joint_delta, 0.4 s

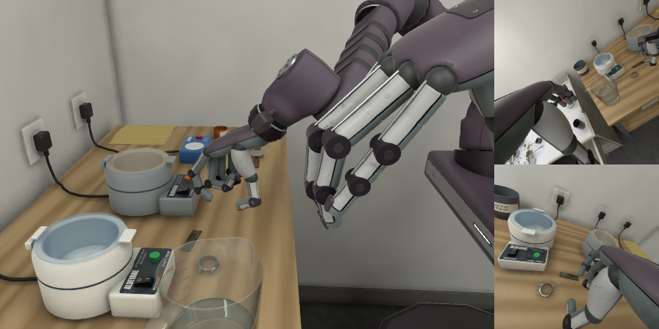R joints -27 60 23 80 -83 60 117, 675 208 908, 10 20 -98, 90 -43 0, 28, tips 15 11 122, 15 73 123, 7 35 80, -9 32 70, -22 32 62. L joints -69 -30 -64 94 -47 62 0, 489 535 1118, 0 0 -100, -100 0 0, 114, tips 15 24 137, 21 -109 141, 4 -109 141, -13 -110 136, -28 -111 118. Torso joints 447. Camera 598 792 1259, 6 -91 -42, -100 -6 0

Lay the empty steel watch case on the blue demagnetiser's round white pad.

R470595481400488492517501t500500500i500500500m500500500r501500500l500500500 L500500501500500501500500
